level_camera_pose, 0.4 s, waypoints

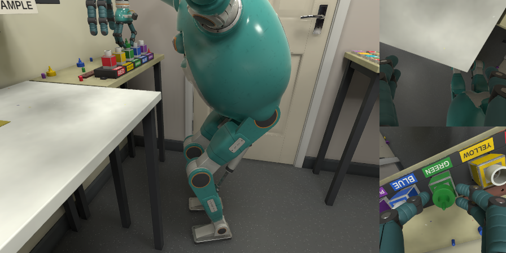R -293 148 1123, 0 100 1, -54 1 -84, 39, tips 0 -29 146, 12 27 146, -12 27 146. L -210 41 622, 0 100 0, -10 0 100, 126, tips 0 75 145, 12 -74 147, -12 -74 147. Base. Camera 1056, 0 46 89, 100 -1 0
R427537531500600501446501416039t500500500i500500500m500500500 L448510405500600500490500600126t500500500i500500500m500500500 B500500500

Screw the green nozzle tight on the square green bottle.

R427537531500600501447501415030t500505499i500496500m500496500
